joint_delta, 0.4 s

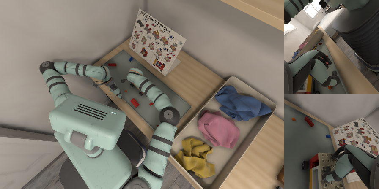R joints 114 6 -84 70 88 -65 70, 497 240 98, 0 -2 -100, 71 70 -2, 19, tips 14 17 90, 14 59 90, 5 38 53. L joints 5 92 -1 138 126 -62 -30, 323 247 59, 0 0 -100, -7 100 0, 14, tips 14 -21 90, 14 -59 91, 5 -37 63. Torso joints 154. Base. Camera 227 -146 897, 24 31 -92, 72 -69 -4

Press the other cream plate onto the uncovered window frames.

R514508492510508509506506t499496501i499505500m500500500 L494502508502502501500500t500501500i500500500m500499500 T499
